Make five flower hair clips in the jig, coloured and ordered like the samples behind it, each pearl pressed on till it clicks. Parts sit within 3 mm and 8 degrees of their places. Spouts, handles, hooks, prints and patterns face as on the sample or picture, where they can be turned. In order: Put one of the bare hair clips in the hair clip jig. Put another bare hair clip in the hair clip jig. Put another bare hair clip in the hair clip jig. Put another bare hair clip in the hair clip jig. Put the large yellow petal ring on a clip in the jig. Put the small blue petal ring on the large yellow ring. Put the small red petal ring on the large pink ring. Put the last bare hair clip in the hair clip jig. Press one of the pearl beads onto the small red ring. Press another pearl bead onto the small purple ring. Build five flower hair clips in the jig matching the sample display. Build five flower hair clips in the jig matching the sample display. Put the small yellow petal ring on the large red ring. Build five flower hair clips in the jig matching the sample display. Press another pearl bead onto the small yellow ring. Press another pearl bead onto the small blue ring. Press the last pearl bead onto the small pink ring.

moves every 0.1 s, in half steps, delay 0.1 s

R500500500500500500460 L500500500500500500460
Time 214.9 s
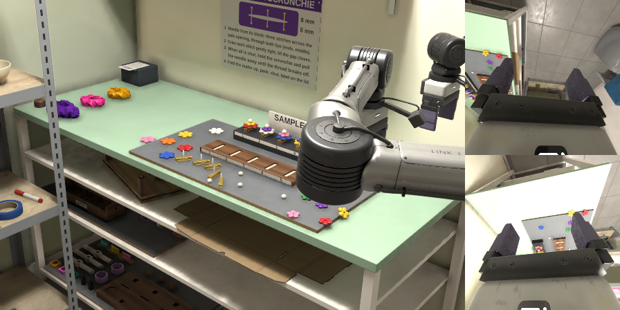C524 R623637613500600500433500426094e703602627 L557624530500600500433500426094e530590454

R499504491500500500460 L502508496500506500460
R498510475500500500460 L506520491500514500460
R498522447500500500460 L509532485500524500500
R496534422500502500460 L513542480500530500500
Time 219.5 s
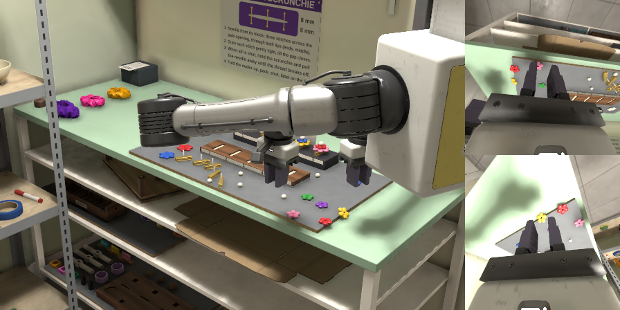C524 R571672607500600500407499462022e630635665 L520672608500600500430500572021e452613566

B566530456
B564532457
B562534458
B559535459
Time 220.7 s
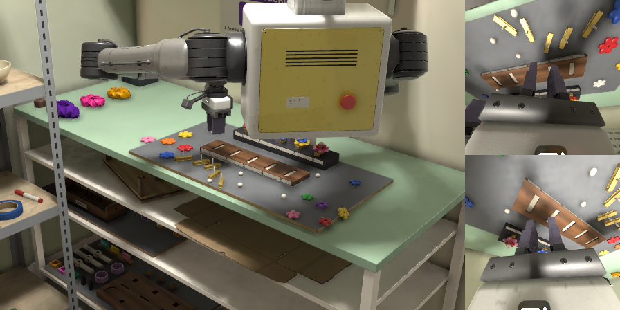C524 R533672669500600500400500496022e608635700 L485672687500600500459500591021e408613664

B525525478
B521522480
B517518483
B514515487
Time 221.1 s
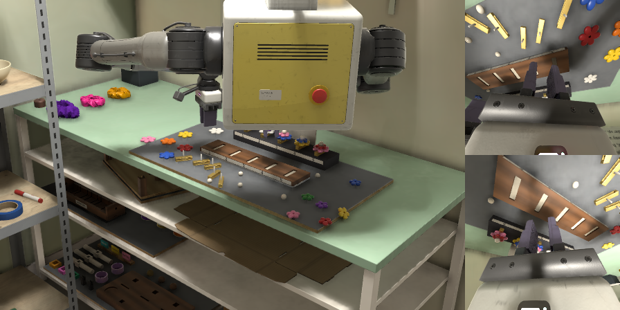C524 R525672681500600500400500504022e602635706 L479672702500600500466500594021e400613687

B510512490
B506507493
B503503497
hold
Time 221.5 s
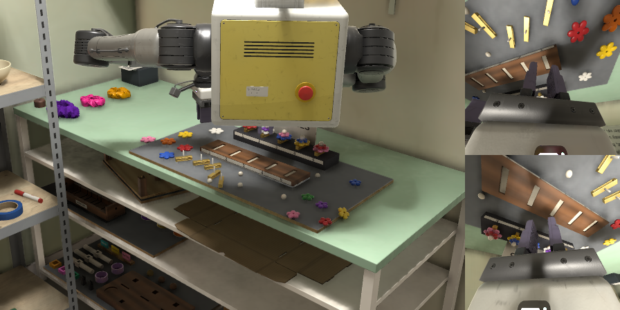C524 R522672685499600500400499506022e601635708 L477672708500600500469500595021e398613693

hold
hold
hold
hold
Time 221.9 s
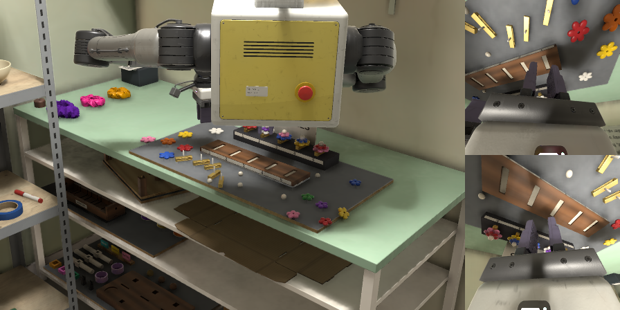C524 R523672684500600500400500506022e601635708 L477672707500600500469500595021e398613693

R500498500 L500498500
R500490500e500490500 L500490500e500490500
R500476500e500476500 L500476500e500476500
R500464500e500464500 L500462500e500464500
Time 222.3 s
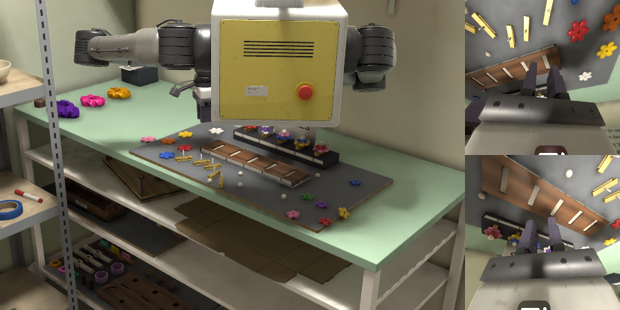C524 R523671684500600500400500506022e601632708 L477671707500600500469500595021e398611693

R500454500e498458501 L500454500e500456500
R500448500e499454503 L500450500e500454500
R500456500e498458501 L498456501e500458500
R500462500e500462500 L500462500e500462500
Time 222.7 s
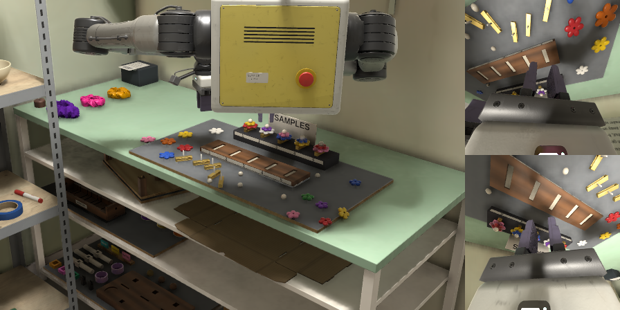C524 R523660684500600500400500506022e601623708 L477660707500600500469500595021e398601693

R500464500e500462500 L500462500e500462500
R500462500e500462500 L500462500e500462500
R500464500e500464500 L500464500e500462500
R500464500e500462500 L500464500e500462500
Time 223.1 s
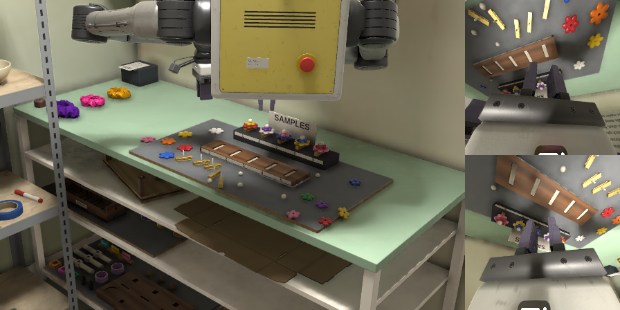C524 R523652684500600500400500506022e601614708 L477652707500600500469500595021e398592693

R500462500e500462500 L500462500e500462500
R500462500e500462500 L500462500e500464500
R500470500e501466497 L500468500e500466500
R500480500e502474496 L500480500e502472499
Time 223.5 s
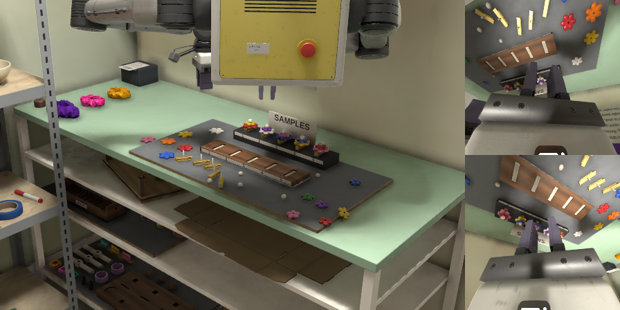C524 R523644684500600500400500506022e601606708 L477644707500600500469500595021e398584693

hold
hold
R500500500
hold
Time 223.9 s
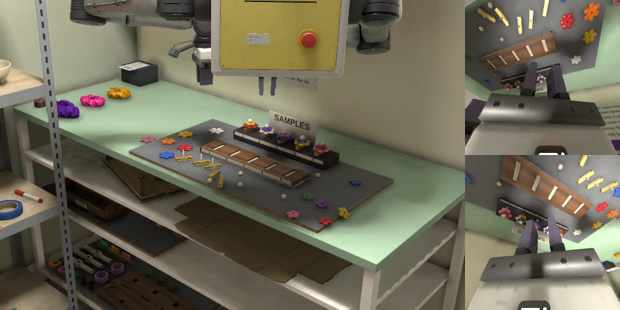C524 R523642684500600500400500506022e601605708 L477642707500600500469500595021e398583693

hold
R491512494 L500514496
R482528486 L497534492
R466550476 L495562484
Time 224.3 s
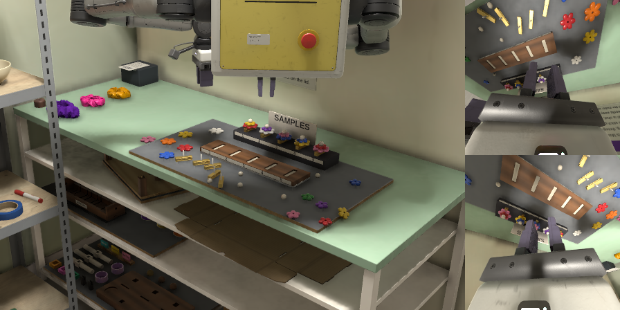C524 R521645683500600500400500506022e599607707 L477646706500600500469500595021e398585692

R454568468 L493584478
R448578462 L493596474
R445580461500502500500 L491598475500502500500
R445580461e441544473 L492600476
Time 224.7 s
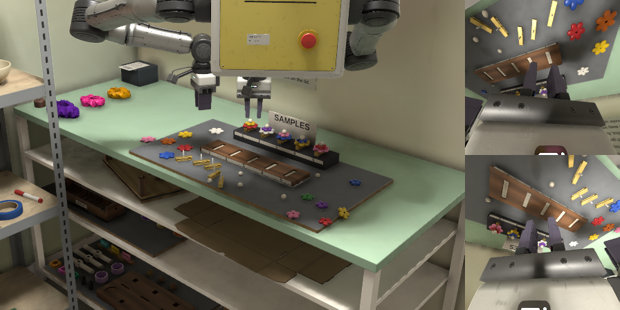C524 R510662675500600500400500507022e587618702 L476666701500600500469500595021e399595689

R445580461 L492598476
R446580463 L492596476e512542485
R446580463 L494590475e513540487
R446578463 L495564484e510530489
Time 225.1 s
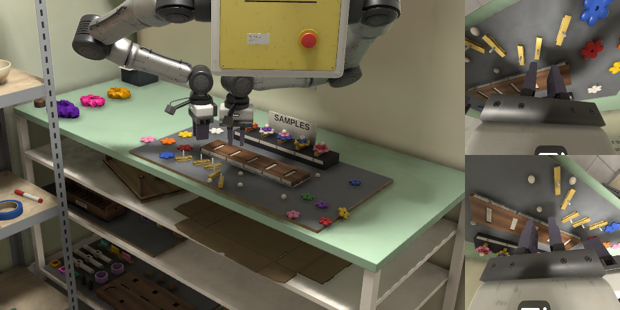C524 R498680667500600500400500507022e575627694 L474687696500600500470500595021e402605686

R452574464 L496538490e506518494
R462554474 L498518497
R477532486 L500508500
R491514494
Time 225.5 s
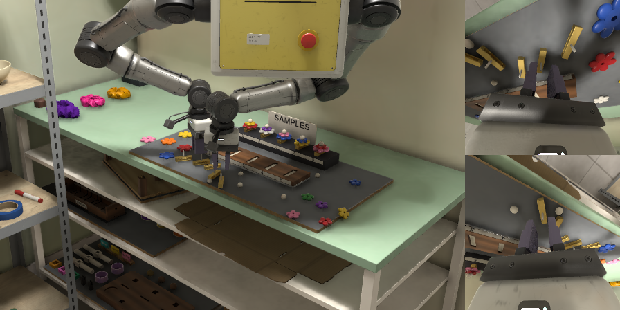C524 R490692661500600500400500507022e566633687 L474693695500600500470500595021e402608685

R496504498 L500500500
R500502500500502500500
hold
R500500500
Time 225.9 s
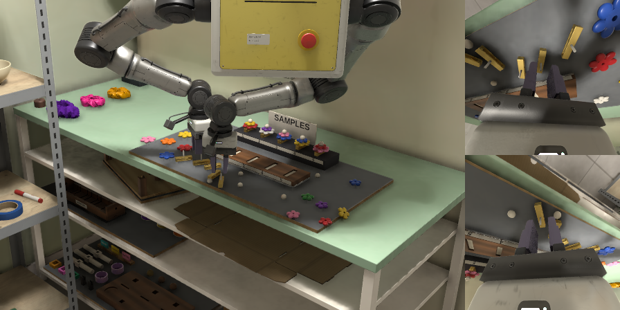C524 R489693661500600500400500508022e565634687 L474693695500600500470500595021e402608685

hold
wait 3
R504512502 L504512500500498500500
R507526503 L508526497500496500500
R507532500 L508532497
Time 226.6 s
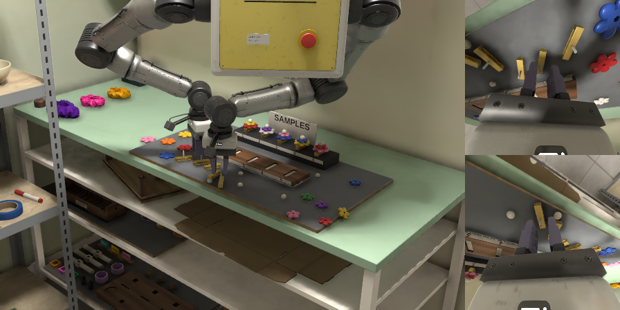C524 R490696661500600500400500508022e566635686 L474696695500600500468500595021e404610685

R503530498 L502532499
R499524498 L498524501
R500516500e496500498 L500516500
R500508500 L500510500
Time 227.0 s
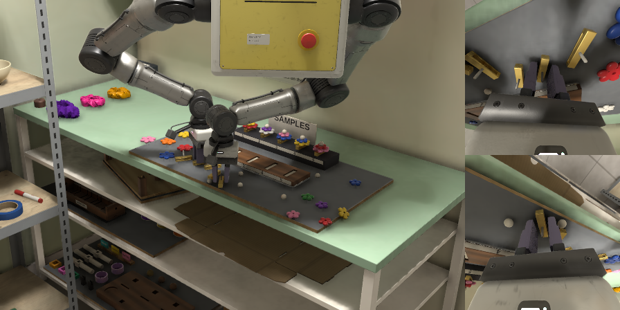C524 R490701661500600500400500508022e566636684 L475701695500600500468500595021e406613684

R498504501
hold
R500500500 L500500500
hold
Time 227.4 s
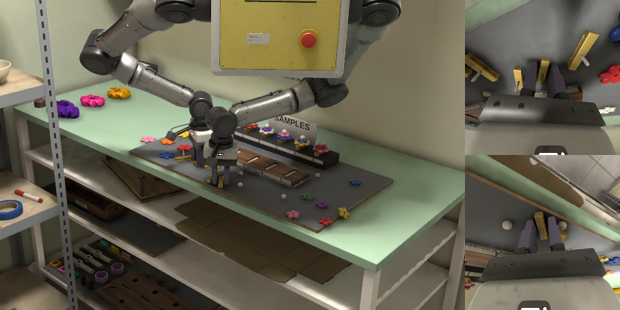C524 R490702661500600500400500508022e566636684 L475702695500600500468500595021e406613684

hold
hold
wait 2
R500500500500502500478 L500500500500498500479
hold
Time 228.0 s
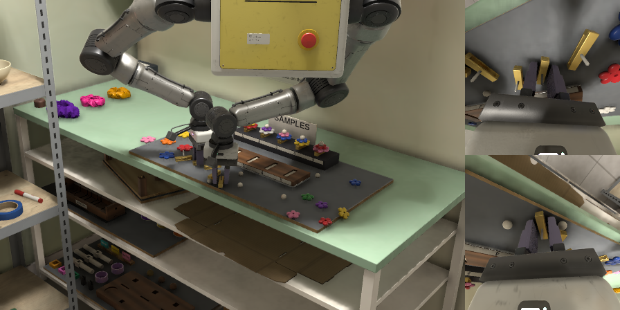C524 R490702661500600500400500509022e566636684 L475702695500600500467500595021e406613684

hold
hold
hold
hold
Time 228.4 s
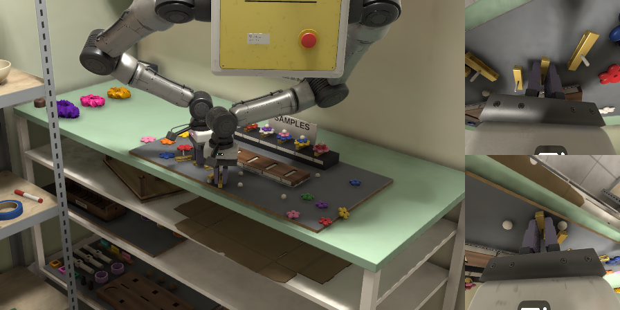C524 R490702661500600500400500509012e566636684 L475702695500600500467500594011e406613684

hold
hold
R500492500 L500494500
R500478500 L503482501
R511460503500504500500 L510464505500496500500
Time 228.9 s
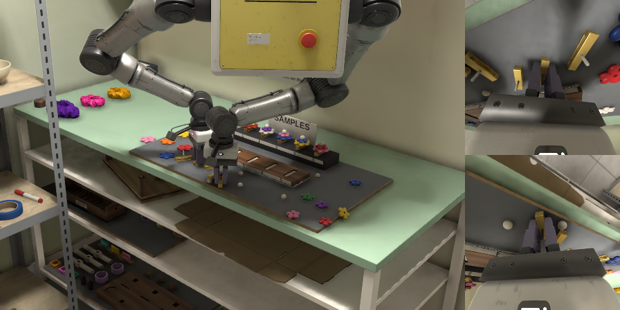C524 R490700661500600500400500509011e566635685 L475701695500600500467500594011e405612684

R532444506500512500500 L524446511500488500500
R560448509500520500500e560488524 L540444515500478500500
R581468513500528500500e581494516 L554458518500472500500
R593484513500534500500e595500502 L560472521500470500500
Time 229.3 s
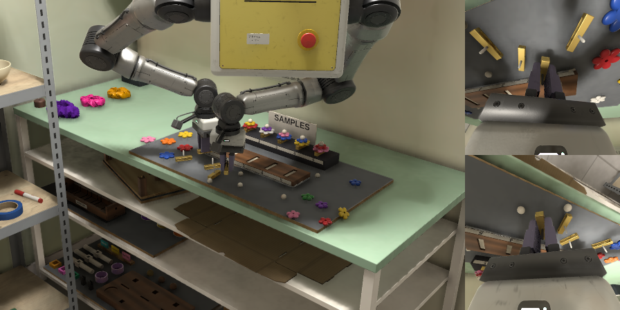C524 R499690663500600500402500520011e579634689 L481690697500600500456500590011e408611688

R596488513500536500500e600498494 L562482520500470500500
R596488513499536498500e601494488 L560486521500468500500
R596488513499534498500e601490484 L559486522500468500500
R593488513500534500500e599486481 L551486518502474499500
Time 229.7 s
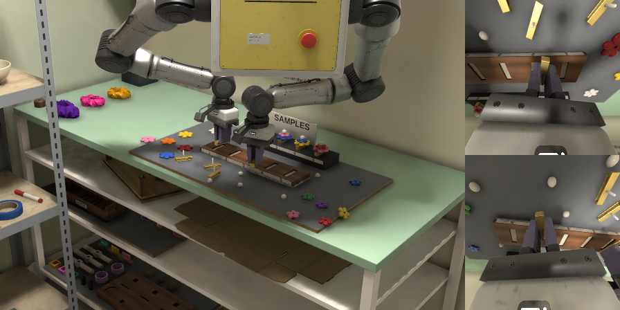C524 R520687666500600500411500546011e602632686 L494686702500600500436500577011e419616693

R590488512500534500500e597482477 L536490513502482499500
R575490510500528500500 L520494506500488500500
R550492509502518499500 L509498504
R527496505502510499500
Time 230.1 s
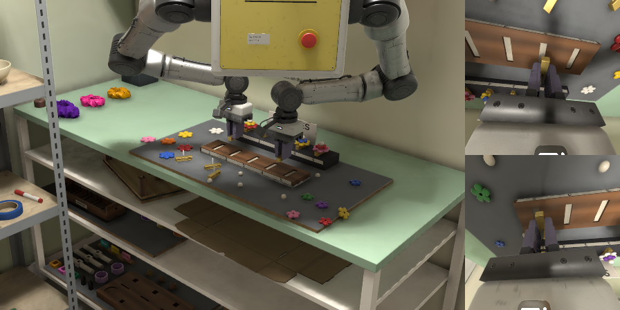C524 R538684668499600500424500564011e619629682 L502684704500600500427500568011e423617694

R511500503
R503500501499502498500
R501500502
R500500500
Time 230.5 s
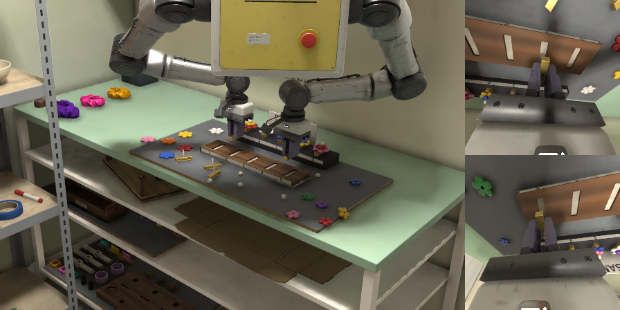C524 R541684669500600500426500567011e621628681 L502684704500600500427500568011e423617694

hold
hold
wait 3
R501512502 L500512500500498500500
R503526501501498502500 L498526501
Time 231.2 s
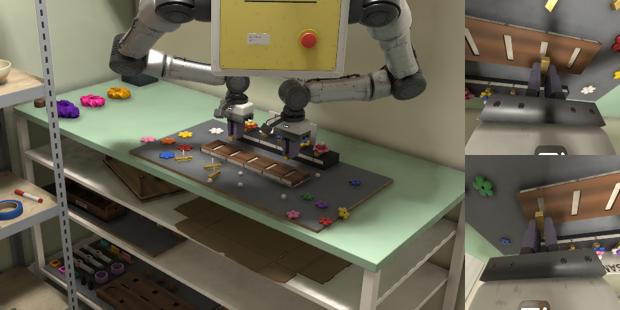C524 R541684669500600500426500567011e621629681 L501684705500600500427500568011e423618694

R503544501e500506493 L499542498e508512495
R502552499 L500552500e510516494
R500542500 L501544502e510516494
R499526498 L502528499
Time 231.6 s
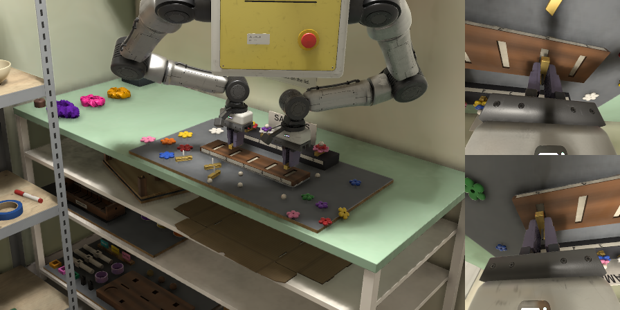C524 R541694669500600501425500567011e620631679 L501694705500600500426500567011e425621693

R500516500 L500516500
R500512500 L498510501
hold
R500502500 L500502500
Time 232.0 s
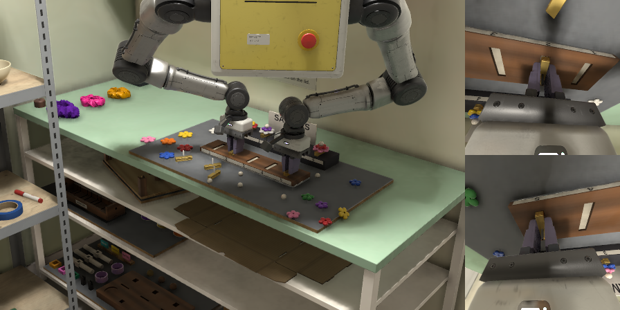C524 R541697669500600501425499566011e620632678 L501697705500600500426500567011e426622692

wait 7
R500502500500500500511 L500500500500500500511
hold
R500500500
hold
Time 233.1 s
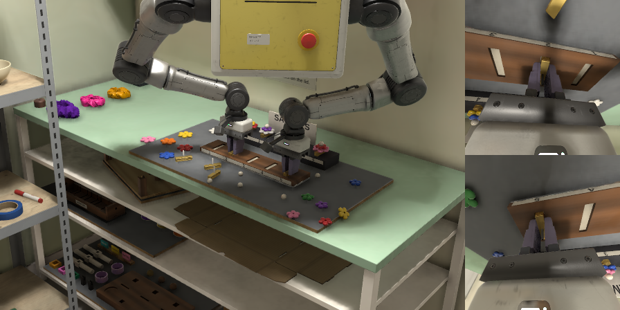C524 R541697669500600501425499566011e620632678 L501698705500600500426500567011e426622692

hold
hold
hold
hold
R500492500 L500492500
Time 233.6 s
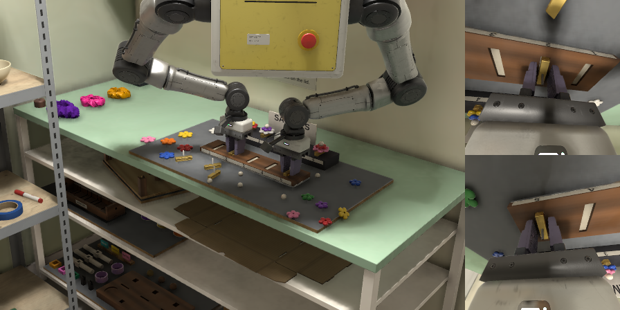C524 R541697669500600501425499566022e620632678 L501698705500600500426500567022e426622692

R498476501 L497476499
R487454501 L486456500500504500500
R464434503500498500500e471490530 L467436500500512500500
R435440505500494500500e439498538 L441444497500522500500
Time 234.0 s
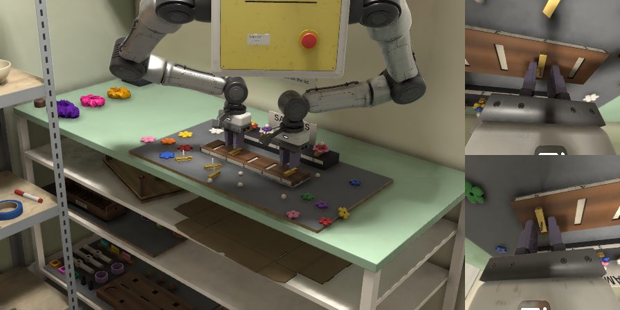C524 R538688669500600501425499566022e618630681 L498688704500600500429500570022e421617693

R410470507499492498500e411514532 L418474497500530500500
R395498506499492498500e396522523 L406504493498534501500
R393514506500492500500e394520515 L404520490498536501500
R397522508500492500500e397516508 L409528494500536500500
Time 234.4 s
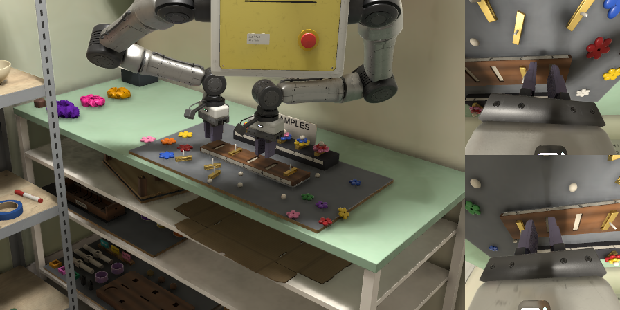C524 R516685670500600500421500561022e596634687 L479687703500600500449500586022e405608688

R397524508500490500500e398512503 L410530495500534500500
R395522506501490502500e399506497 L421524495500528500500
R400520506501492502500e403502492 L446516496500520500500
R419518506500494500500e421500491 L473510498500512500500
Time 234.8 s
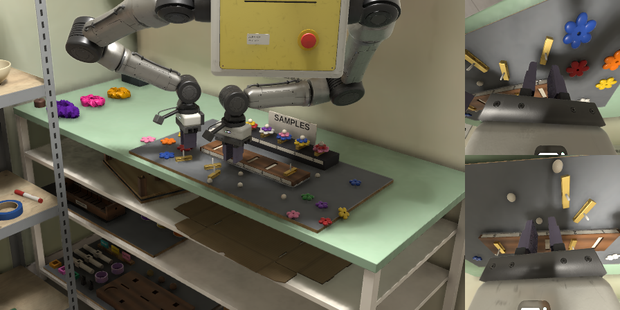C524 R496690672500600500417500556022e579635687 L463692702500600500467500594022e397604682

R446512503498496501500 L490504499
R471506502 L497500499500502500500
R489504502501498502500 L500500500
R497502502
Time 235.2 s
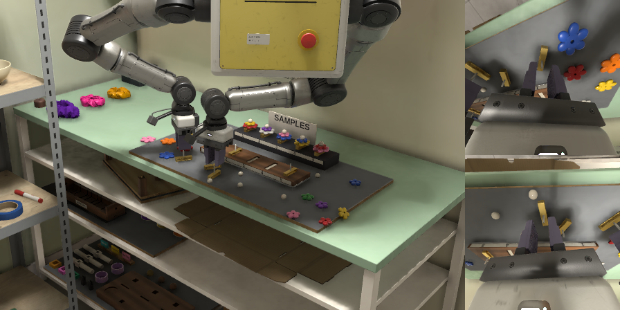C524 R485692673500600500416500554022e565635685 L461693702500600500471500596022e395602680

hold
hold
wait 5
R500514500 L500514500
R500528500 L500528500
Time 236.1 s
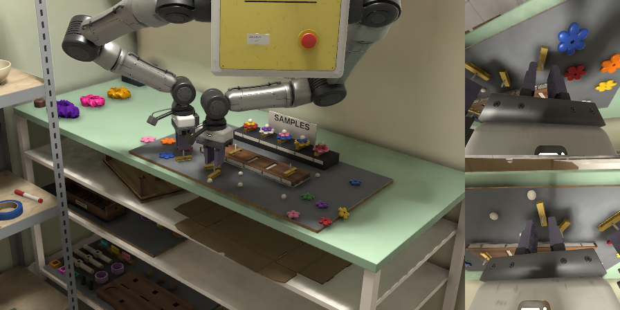C524 R485693673500600500416499554022e565636684 L461693702500600500471500596022e396603680

R501534497 L501534497
R501534497 L502534499
R500526500 L500526500
R501516502 L500516500
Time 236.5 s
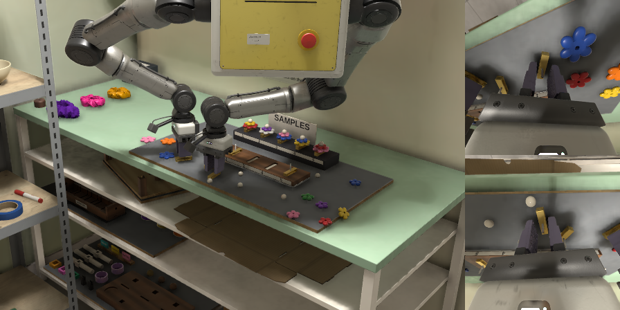C524 R485700672500600500416500554022e565638682 L461700701500600500471500596022e398607680

R500508500 L498508501
R500504500 L500504500
L500502500
hold
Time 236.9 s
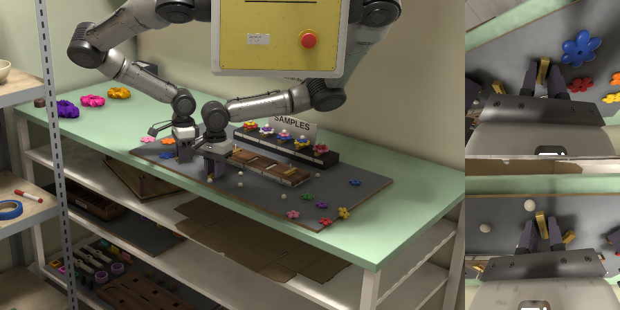C524 R485702673500600500416500554022e565638681 L461702701500600500471500596022e398607680

R500500500
hold
hold
hold
hold
R500500500500500500478 L500500500500500500478
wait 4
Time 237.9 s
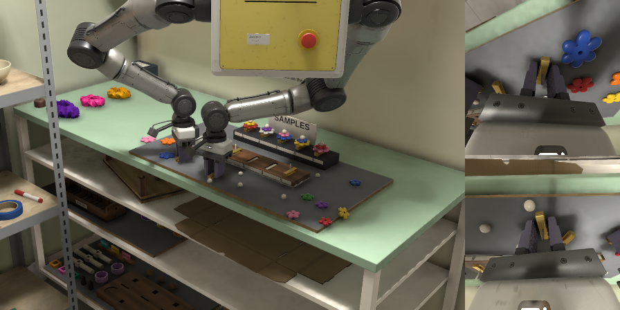C524 R485702673500600500416500554015e565638681 L461702702500600500471500596012e398607680

hold
hold
hold
R500492500 L500492500
R503478501e503490512 L501480502
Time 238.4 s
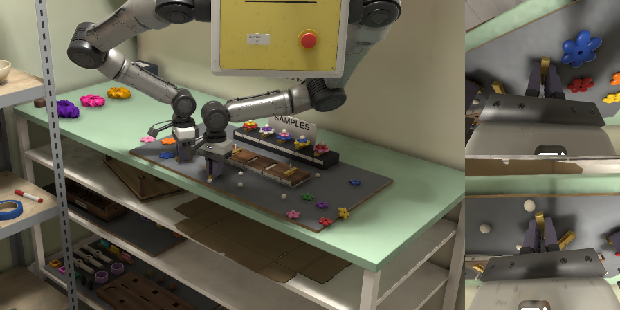C524 R485702673500600500416500554011e565638681 L461702702500600500471500596011e398607680

R517460504499502498500e518486522 L511462507500494500500
R539444509499504498500e543486527 L527444516500484500500
R565446513500508500500e566488527 L544444525500476500500
R588464516500510500500e587490521 L556460529500470500500
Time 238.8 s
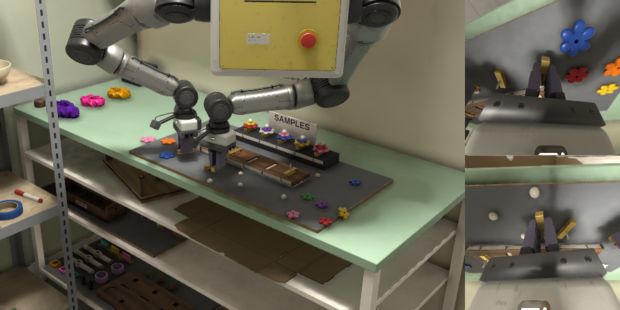C524 R491692674500600500417500556011e574635687 L464692704500600500463500593011e398604683

R599478518499510498500e597490512 L561476530500468500500e538510535
R602482519499510498500e601486507 L560484531500468500500
R597484519500510500500e598482502 L558484532500468500500
R595486516500512500500e596480499 L558484532500466500500
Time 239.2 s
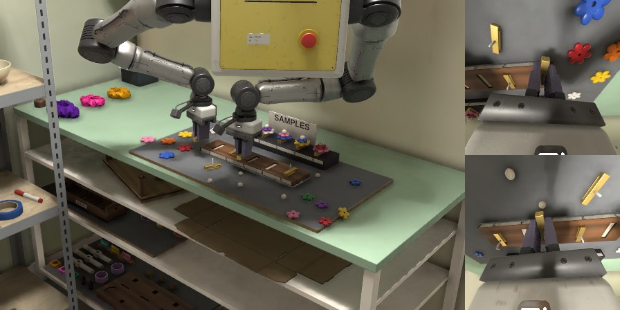C524 R509687677500600500421500561011e590633689 L476687710500600500444500583011e405606688

R580488514500510500500 L552488526500470500500
R551492510 L538492519500480500500
R525496506499502498500 L522494512500488500500
R508498502 L506498506500494500500
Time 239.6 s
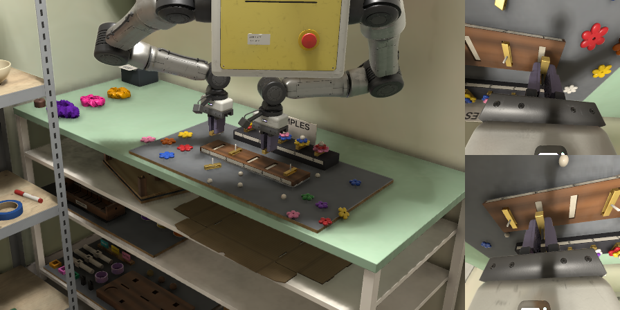C524 R527684681500600500425500566011e608629688 L488684716500600500427500568011e414610694

R503500501 L501498502
hold
hold
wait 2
R502500499
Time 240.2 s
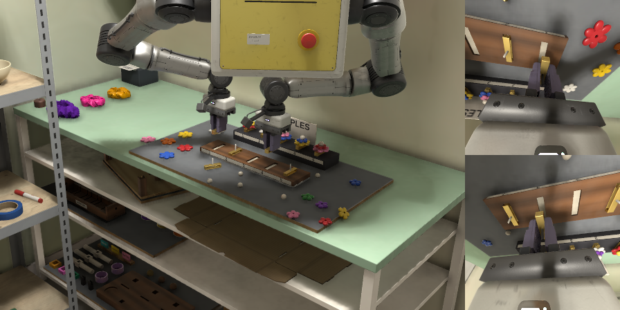C524 R528684681500600500425500567011e609629688 L488684716500600500426500567011e414610694

hold
R500500500
hold
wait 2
R500512500 L503514501
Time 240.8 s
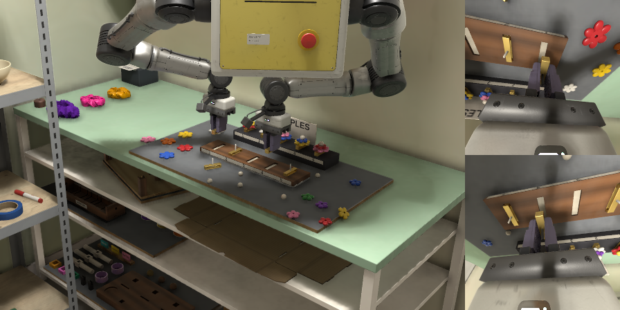C524 R528684681500600500425500567011e609629688 L488684716500600500426500567011e414610694

R500526500 L501528502
R502542499 L500544500
R500552500e494512487 L499554498
R500544500e495510492 L499544498
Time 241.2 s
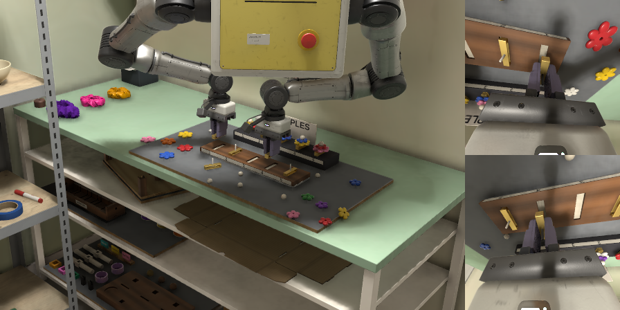C524 R528691681500600499425501567011e608631685 L488691717500600500426500567011e417614693

R500528500e497506495 L500528500
R498516501 L501516502
R498508501 L500510500
R500504500
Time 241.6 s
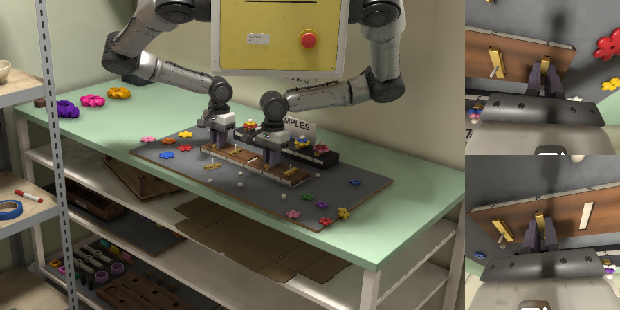C524 R528697681500600500425501567011e607632684 L488697717500600500426500567011e418616692

R500502500 L500502500
R500502500
hold
hold
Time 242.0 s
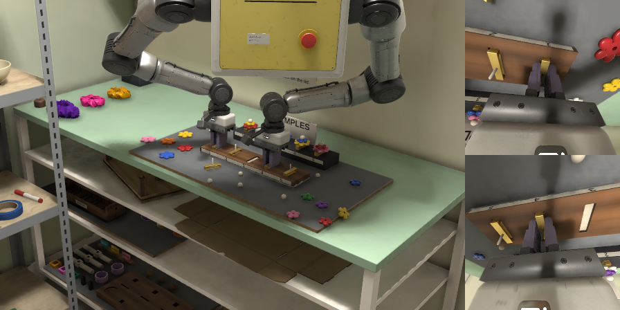C524 R528697681500600500425500567011e607633684 L488698717500600500426500567011e419616692

hold
hold
hold
hold
R500500500501500502511 L500502500500500500511
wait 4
